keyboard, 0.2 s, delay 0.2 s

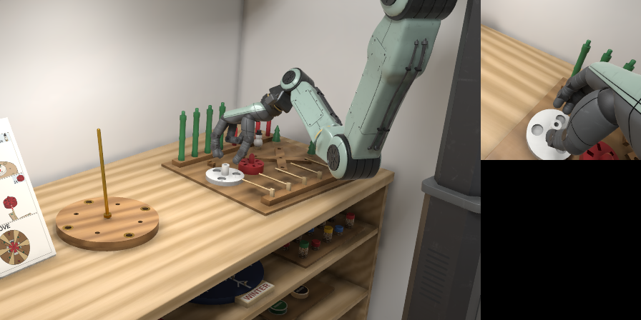R 12 647 1692, -23 93 -27, -84 -6 53, 38, tips 20 28 148, 31 85 150, 8 85 149, -14 48 80. Base. Camera 726, 3 36 93, 100 -7 0

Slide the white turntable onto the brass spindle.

-
